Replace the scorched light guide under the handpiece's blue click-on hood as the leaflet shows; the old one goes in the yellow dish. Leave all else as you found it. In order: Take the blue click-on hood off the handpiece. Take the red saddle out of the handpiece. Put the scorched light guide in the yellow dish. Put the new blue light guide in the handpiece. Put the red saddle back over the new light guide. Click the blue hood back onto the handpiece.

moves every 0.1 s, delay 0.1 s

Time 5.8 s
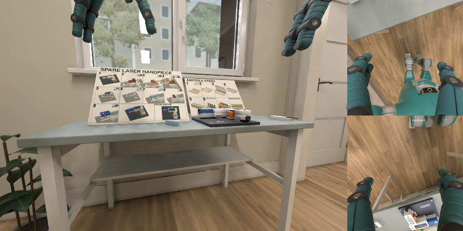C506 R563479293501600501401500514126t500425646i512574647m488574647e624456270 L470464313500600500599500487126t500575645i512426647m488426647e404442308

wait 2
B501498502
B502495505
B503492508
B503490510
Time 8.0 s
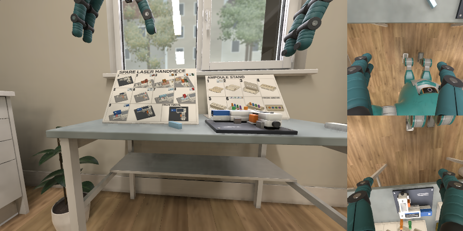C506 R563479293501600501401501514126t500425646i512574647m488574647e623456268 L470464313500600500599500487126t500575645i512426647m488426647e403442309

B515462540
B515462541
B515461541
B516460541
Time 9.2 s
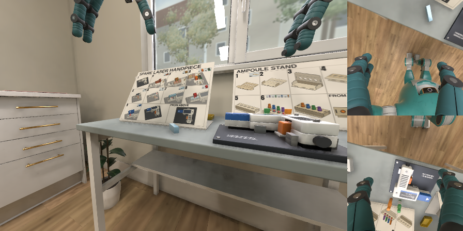C506 R563479293501600501401501514126t500425646i512574647m488574647e623456268 L470464313500600500599500487126t500575645i512426647m488426647e403442309

B515464538
B514465537
B513466536
B512467535
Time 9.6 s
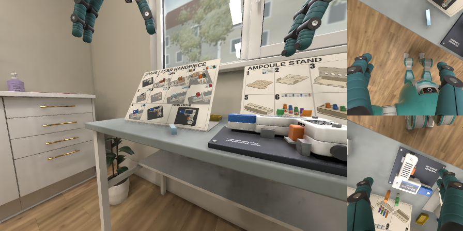C506 R563479293501600500401501514126t500425646i512574647m488574647e623456268 L470464313500600500599500487126t500575645i512426647m488426647e403442309

B512468533
B512470531
B511472529
B510473527
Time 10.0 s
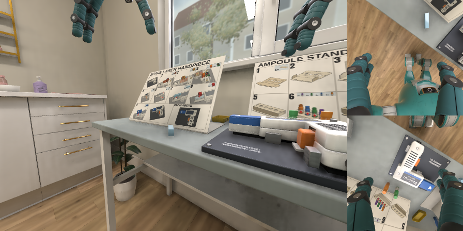C506 R563479293501600501401500514126t500425646i512574647m488574647e623456268 L470464313500600500599500487126t500575645i512426647m488426647e403442309

B509475525
B508477523
B508480521
B507482519
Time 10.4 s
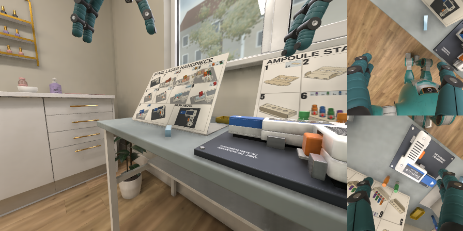C506 R563479293501600501401500514126t500425646i512574647m488574647e624456270 L470464313500600500599500487126t500575645i512426647m488426647e403442308

B506484517
B505486515
B504488512
B503490510
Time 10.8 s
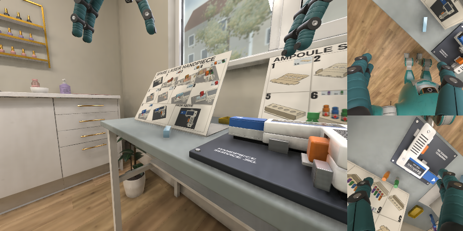C506 R563479293501600501401500514126t500425646i512574647m488574647e624456269 L470464313500600500599500487126t500575645i512426647m488426647e403442309

B503493507
B502495505
hold
hold
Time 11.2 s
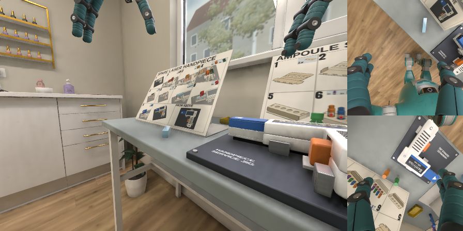C506 R563479293501600501401500514126t500425646i512574647m488574647e624456270 L470464313500600500599500487126t500575645i512426647m488426647e404442308

hold
hold
hold
R498502502500507500500t500501500i500499500m500499500e500495498 L499500500
R495504504500514500500t500510500i500490500m500490500e499488496 L498500500
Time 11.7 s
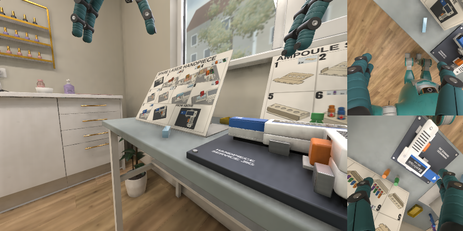C506 R563479293501600501401500514126t500425646i512574647m488574647e624456270 L470464313500600500599500487126t500575645i512426647m488426647e404442308

R492505506500522500500t500512500i500488500m500488500e498484496 L497500500e496497496
R490507507500528500500t500511500i500489500m500489500e497483497 L497500501e495494494
R489508508500531500500t500508499i500490499m500490499e495487502 L496500501e494495494
R488508509500532500500t500506500i500489500m500489500 L495500500e494496494
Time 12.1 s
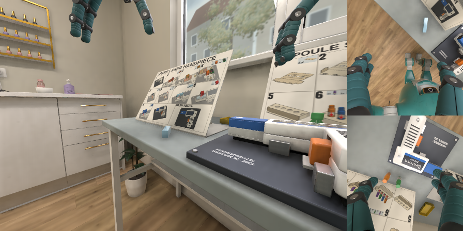C506 R560481296501600500410501544108t500437646i512562647m488562647e624450269 L469464313500600500599500487126t500575645i512426647m488426647e402440307

R488508509500533500500t500506500i500489500m500489500 L494500501e493497494
R488508509501532500500t500506500i500488500m500488500 L494500501e493496493
R488508508501532500500t500507500i500489500m500489500 L494500501e493496493
R488509508500532501500t500508500i500490500m500490500 L493500501e493498494
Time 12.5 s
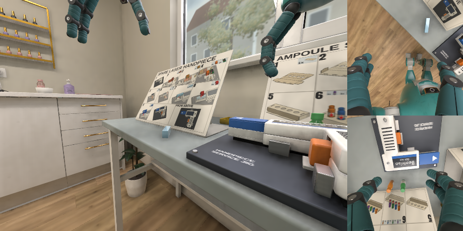C506 R555485300501600500441501580088t500444646i512549647m488549647e620448273 L467464313500600500599500487126t500575645i512426647m488426647e399439304

R489508509500532501500t500508500i500495500m500495500 L493500501e494499495
R488508509500532500500t500509500i500496500m500496500 L494500500
R488508508500532500500t500509500 L494500500
R488509508500533500500t500505500i500492499m500492499 L495500501
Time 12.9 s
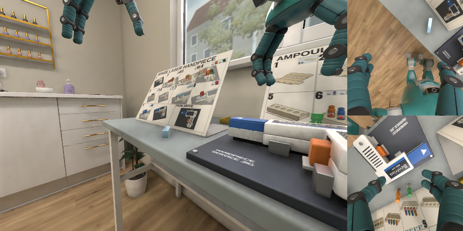C506 R550488303500600500484500599070t500453646i512541647m488541647e617448277 L464464314500600500599500487126t500575645i512426647m488426647e397438302

R489509508500532500500t500499500i500499500m500499500 L496500501
R489509508500532500500t500504500i500497500m500497500 L496500501
R489509508501531500500t500502499i500503500m500503500 L496500501
R489510508501530500500e492498507 L496500500
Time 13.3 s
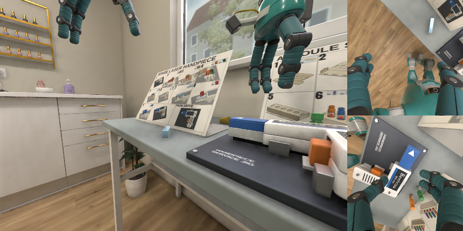C506 R545492307500600499532501595062t500457646i512537647m488537647e613448281 L462464314500600500599500487126t500575645i512426647m488426647e395439301

R490511508500528500500e492496506 L497500500
R491513507500525500500e494500506 L498500500
R494514504500517500500
R497514502500508500500 L499500500
